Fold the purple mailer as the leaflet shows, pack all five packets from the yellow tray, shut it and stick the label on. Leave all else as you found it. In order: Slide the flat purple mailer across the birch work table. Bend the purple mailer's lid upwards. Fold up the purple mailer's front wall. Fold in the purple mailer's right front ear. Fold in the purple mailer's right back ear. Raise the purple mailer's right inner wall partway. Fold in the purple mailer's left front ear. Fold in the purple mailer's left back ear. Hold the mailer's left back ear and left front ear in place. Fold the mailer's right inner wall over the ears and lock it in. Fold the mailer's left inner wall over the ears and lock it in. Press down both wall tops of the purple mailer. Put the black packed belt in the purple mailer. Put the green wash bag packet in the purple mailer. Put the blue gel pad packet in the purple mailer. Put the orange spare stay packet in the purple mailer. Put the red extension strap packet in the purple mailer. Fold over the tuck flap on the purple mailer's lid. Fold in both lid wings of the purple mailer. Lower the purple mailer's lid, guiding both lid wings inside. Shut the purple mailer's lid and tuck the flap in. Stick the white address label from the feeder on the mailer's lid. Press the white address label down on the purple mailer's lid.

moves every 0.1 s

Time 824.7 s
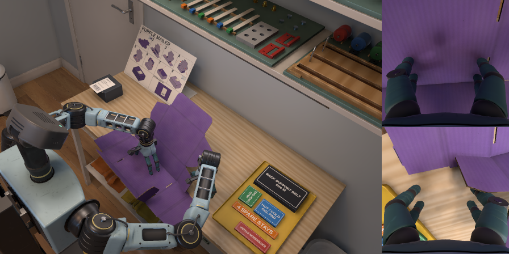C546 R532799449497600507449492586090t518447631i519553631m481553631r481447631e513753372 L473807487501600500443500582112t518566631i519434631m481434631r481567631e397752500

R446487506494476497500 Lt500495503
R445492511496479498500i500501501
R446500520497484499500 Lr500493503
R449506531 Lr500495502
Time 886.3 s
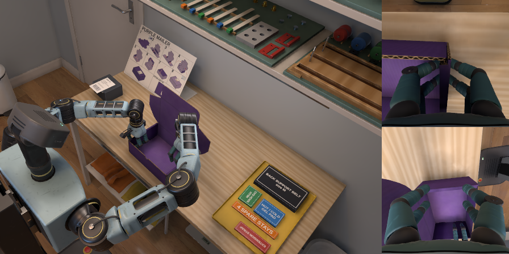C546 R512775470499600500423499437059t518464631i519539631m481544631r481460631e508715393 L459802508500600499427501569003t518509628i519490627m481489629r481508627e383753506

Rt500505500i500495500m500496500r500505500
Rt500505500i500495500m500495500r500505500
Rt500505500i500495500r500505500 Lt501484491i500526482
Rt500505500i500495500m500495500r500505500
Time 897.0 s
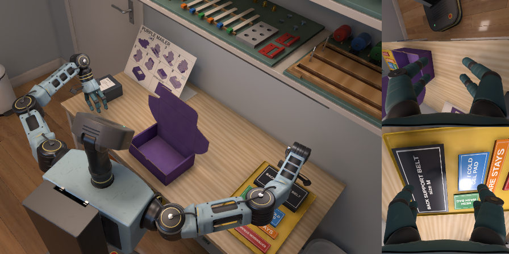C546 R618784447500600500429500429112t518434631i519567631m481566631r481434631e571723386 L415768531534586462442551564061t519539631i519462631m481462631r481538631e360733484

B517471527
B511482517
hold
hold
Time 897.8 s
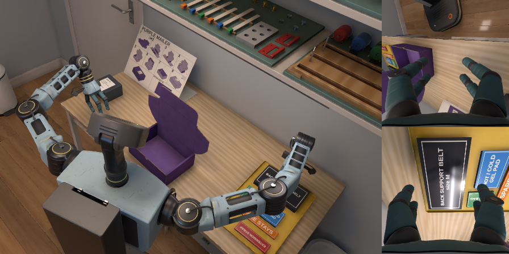C546 R624783457500600500433500425112t518434631i519567631m481566631r481434631e581723394 L416768529536586464438551560061t519539631i519462631m481462631r481538631e365733480

hold
hold
hold
Rt500497499i500502499m500502499r500498499
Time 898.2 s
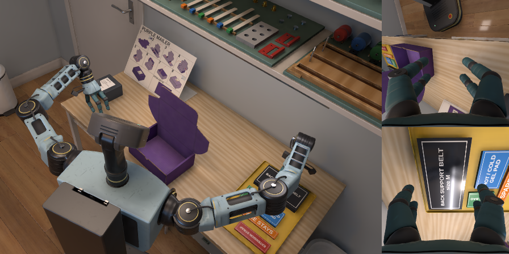C546 R624783457500600500433500425112t518434631i519567631m481566631r481434631e581723394 L416768529536586464438551560061t519539631i519462631m481462631r481538631e365733480

Rt500488495i500511495m500511495r500489495
Rt500479488i500521488m500521488r500479488
Rt500476484i500524484m500525484r500475484
Rt500482486i500519485m500519485r500481485
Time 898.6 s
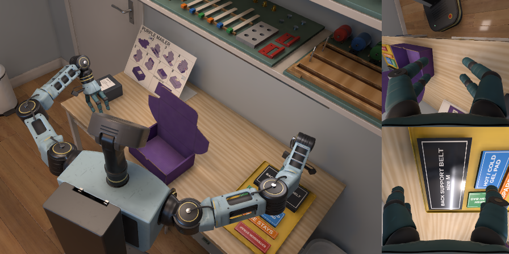C546 R624783457500600500433500425112t518419624i519579625m481579625r481421625e581723394 L416768529536586464438551560061t519539631i519462631m481462631r481538631e365733480

hold
Ri500505495
hold
Rt500503502i500499501m500498501r500502501
R499505499t500514509i500487508m500487508r500513508
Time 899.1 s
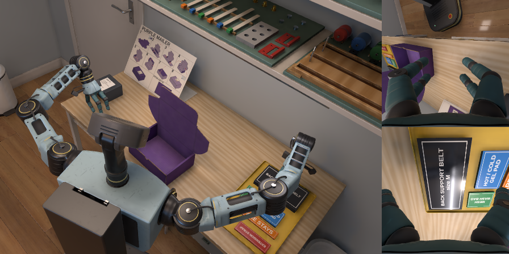C546 R624783457500600500433500425112t518405613i519591615m481594613r481406613e581723394 L416768529536586464438551560061t519539631i519462631m481462631r481538631e365733480

R499514499
R499521499t500512508m500488507r500512507
R499525499t500505503i500497501m500495502r500505502
R499526499t500504502i500498501m500495503r500505503
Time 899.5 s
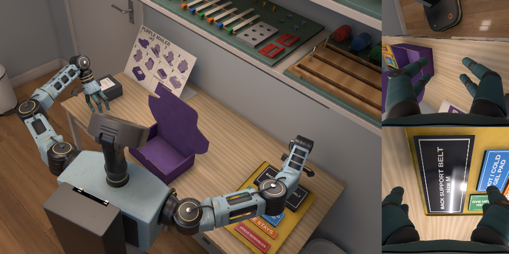C546 R624789457500600500433500425112t518421623i519579623m481581622r481419622e581725394 L416768529536586464438551560061t519539631i519462631m481462631r481538631e365733480

R499526499t500504502i500494504m500496503r500504503
R499526499t500501500i500500501m500500501r500500501
R500525499t500503501i500496502m500496502r500504502
R500522499t500499500i500501499m500499500r500501500
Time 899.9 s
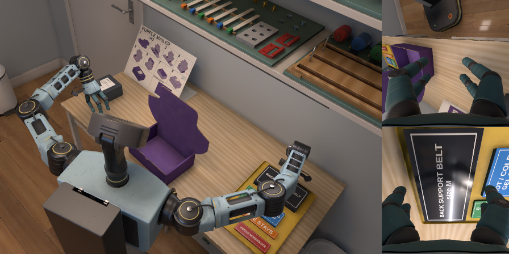C546 R624797457500600500433500425112t518424624i519577625m481578624r481422624e581728395 L416768529536586464438551560061t519539631i519462631m481462631r481538631e365733480

R500516499
R499512499m500501500r500499500
R499509499
R499509499
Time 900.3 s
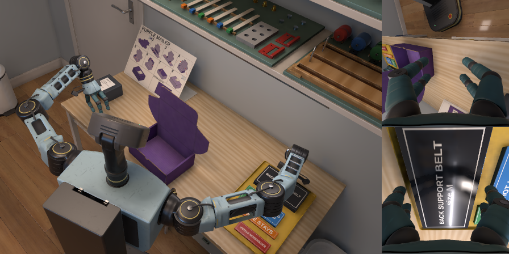C546 R624802457500600500433500425112t518422624i519577624m481578624r481422624e581730396 L416768529536586464438551560061t519539631i519462631m481462631r481538631e365733480

R500508499
R500506499
hold
R499502499
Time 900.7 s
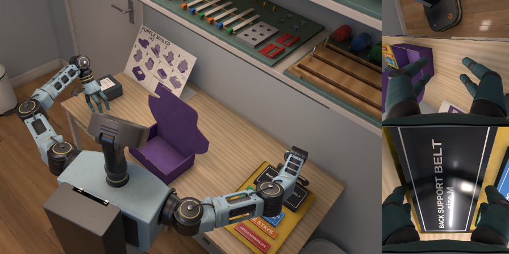C546 R624804457500600500433500425112t518422624i519577624m481578624r481422624e581731396 L416768529536586464438551560061t519539631i519462631m481462631r481538631e365733480

hold
hold
hold
Rt500503502i500499501m500496502r500504502
Rt500506504i500496503m500494504r500506504
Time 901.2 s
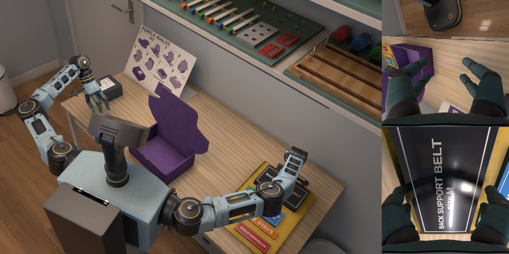C546 R624804457500600500433500425112t518423625i519577624m481577624r481423624e581731396 L416768529536586464438551560061t519539631i519462631m481462631r481538631e365733480

hold
Rt500506503i500496503m500495503r500505503
Rt500501500i500495503m500494503r500506503
R499499499i500495503m500494503r500501500
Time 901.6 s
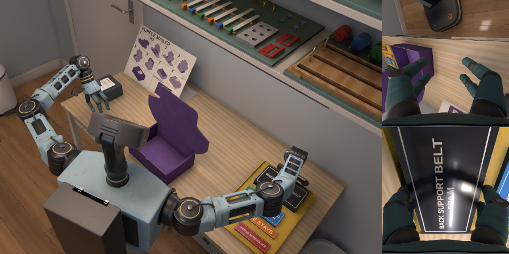C546 R624804458500600500433500425112t518428628i519573627m481572628r481428628e581731396 L416768529536586464438551560061t519539631i519462631m481462631r481538631e365733480

Ri500495503m500499500
Rt500506503i500490504m500490504r500511505
Rt500519506i500473507m500472507r500531508
Rt500530507i500455506m500454506r500549507
Rt500531506i500452505m500451505r500551505
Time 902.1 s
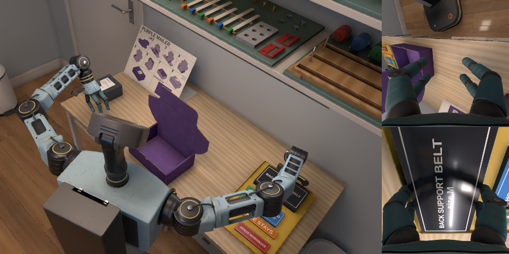C546 R624804457500600500433500425112t518430628i519569629m481569629r481430629e581731396 L416768529536586464438551560061t519539631i519462631m481462631r481538631e365733480

Rt500530506m500451505
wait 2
R499492499
R498480498
R492458497
R482442493
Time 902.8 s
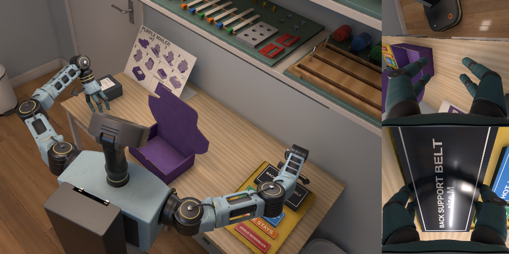C546 R624799457500600500433500426112t518431629i519569629m481569629r481431629e581729394 L416769529536586464438551560061t519539631i519462631m481462631r481538631e365734480

R460444486500501500500
R439457478
R423472473
R415480470500501501500
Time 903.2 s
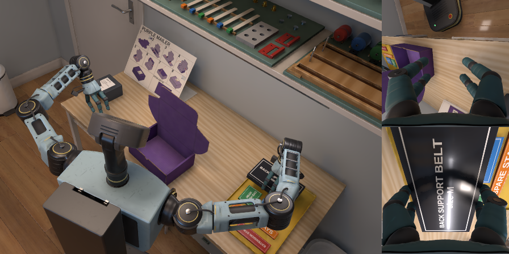C546 R609785452501600501433501426112t518431629i519569629m481569629r481431629e583724379 L416768529536586464439551560061t519539631i519462631m481462631r481538631e365733480

R412484469
R411485469499501501500
R410486469
R410487472499501502500
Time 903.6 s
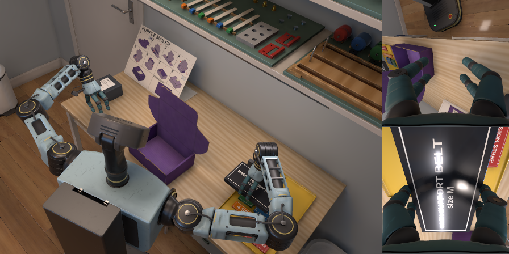C546 R582780442502600501432502427112t518432629i519569629m481569629r481431629e582726365 L416768529536586464438551560061t519539631i519462631m481462631r481538631e365734480

R409488480499501502500
R409489492499501502500e502488515
R411491509e505478542
R415493526e504469565
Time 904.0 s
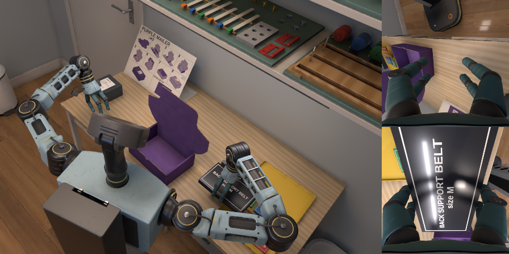C546 R558777437501600501431502428112t518432629i519569629m481569629r481431629e582724366 L416768529536586464438551560061t519539631i519462631m481462631r481538631e365734480

R421495541e499467582
R426497553e489468593
R430498560500501502500
R432499564
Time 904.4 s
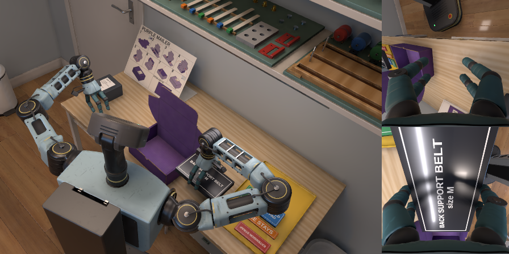C546 R532776451501600499430500428112t518432629i519569629m481569629r481431629e580714393 L416769529536586464438551560061t519539631i519462631m481462631r481538631e365734480

R433499566i500454505m500451505r500550505
R433499567
R433500567
R433500567
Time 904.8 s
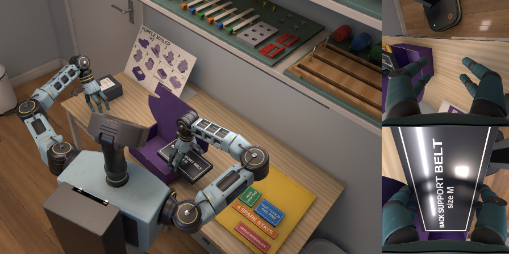C546 R511776472501600499430500429112t518432629i519569629m481569629r481431629e565711419 L416769529536586464438551560061t519539631i519462631m481462631r481538631e365734480

R433499567
R436499563
R452499545
R471499525
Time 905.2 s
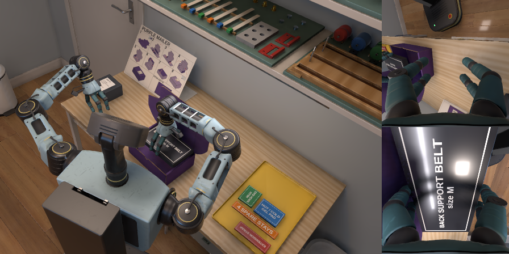C546 R491776491501600498430499429112t518432629i519569629m481569629r481431629e545714436 L416769530536586464438551560061t519539631i519462631m481462631r481538631e365733480

hold
hold
hold
hold
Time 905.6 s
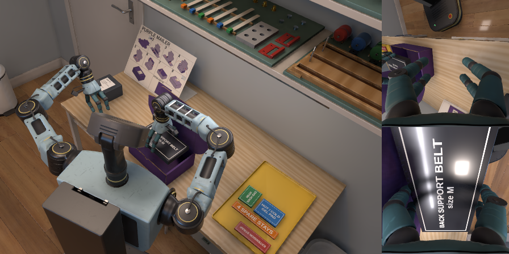C546 R488776493500600500430500429112t518432629i519569629m481569629r481431629e541714438 L416768529536586464438551560061t519539631i519462631m481462631r481538631e365733480

R499518500
R500536499
R501551499
R501553498e496521506
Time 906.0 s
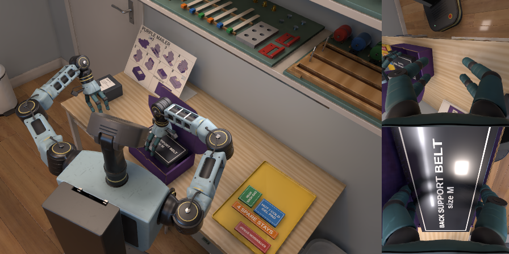C546 R488782493500600500430500429112t518432629i519569629m481569629r481431629e541718439 L416769529536586464438551560061t519539631i519462631m481462631r481538631e365734480

R501548498e495520506
R500541498
R500533498
R501526498
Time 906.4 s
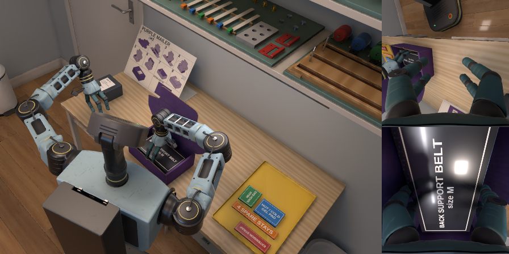C546 R488799493500600500430500429112t518432629i519569629m481569629r481431629e540724440 L416769529536586464438551560061t519539631i519462631m481462631r481538631e365733480

R501516498t500530506i500455505m500450505
R501508499
R500502499
hold
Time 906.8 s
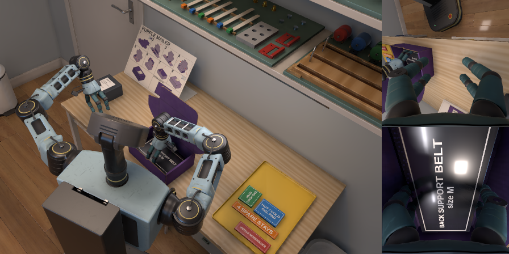C546 R488803493500600500430500429112t518432629i519569629m481569629r481431629e540726441 L416769529536586464438551560061t519539631i519462631m481462631r481538631e365733480

hold
R500499498t500523505i500467506m500463506r500538506
Rt500507503i500489504m500488504r500512504
Rt500499500i500501499m500501499r500499499
Rt500497500i500503498m500503498r500497498
Rt500496498i500505497m500504497r500495497
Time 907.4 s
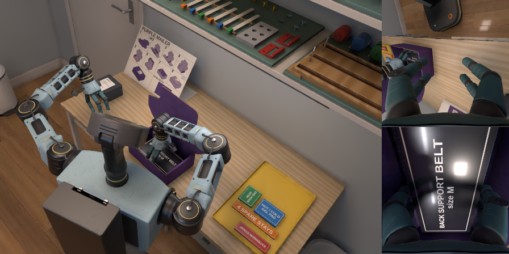C546 R488803493500600500430500429112t518429628i519571628m481571628r481429628e540726441 L416769529536586464438551560061t519539631i519462631m481462631r481538631e365733480

Rt500492495i500507495m500508495r500492495
Rt500495497i500504498m500505497r500495497
Rt500498499i500501500m500501500r500499500
Rt500501501i500498501
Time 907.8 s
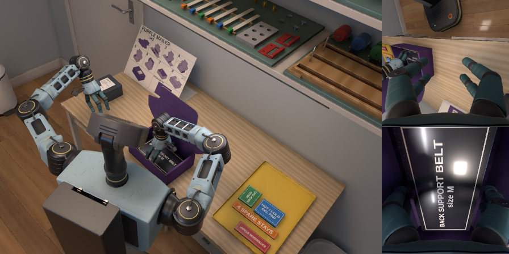C546 R488803493500600500430500429112t518424625i519576626m481576625r481424625e540726441 L416769529536586464438551560061t519539631i519462631m481462631r481538631e365733480

Rt500502501i500498501
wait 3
R501500499
hold
hold
R501470499
R503442497
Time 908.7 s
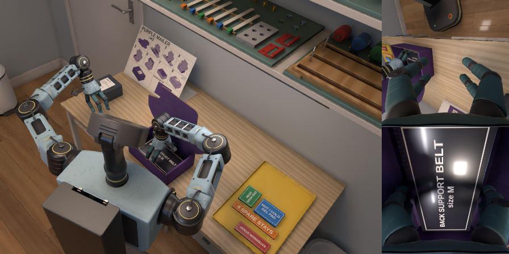C546 R488802493500600500430500429112t518425626i519574626m481575626r481425626e540725441 L416769529536586464438551560061t519539631i519462631m481462631r481538631e365734480

R512424488
R523426475500500499500
R540446459
R554467446500499499500
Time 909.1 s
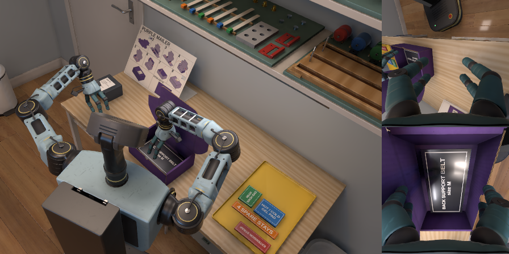C546 R492783490500600501430501429112t518425626i519574626m481575626r481425626e549714434 L416769529536586464439551560061t519539631i519462631m481462631r481538631e365733480

R564485437500499499500
R568493432500499499500
R570497431500499498500
R570498431e548504417
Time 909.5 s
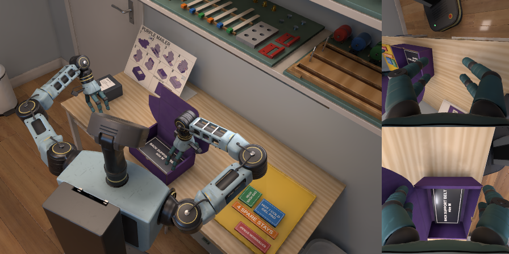C546 R515777470501600503431503428112t518426626i519574626m481575626r481426626e569712415 L416769529536586464439551560061t519539631i519462631m481462631r481538631e365734480

R573500435500499498500
R577501442
R583504456499499498500
R589507470499499498500
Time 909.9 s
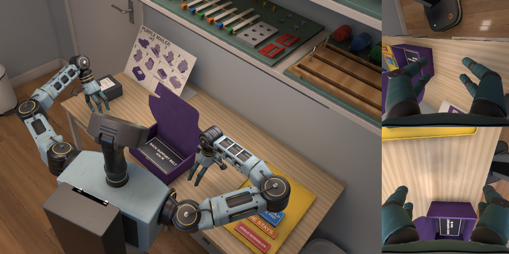C546 R539777453502600504431504427112t518426626i519574626m481575626r481426626e581716388 L416768529536586464439551560061t519539631i519462631m481462631r481538631e365734480

R592511486499499498500
R594513498500499498500
R595514506500499498500e501509485
R596514510e500503499
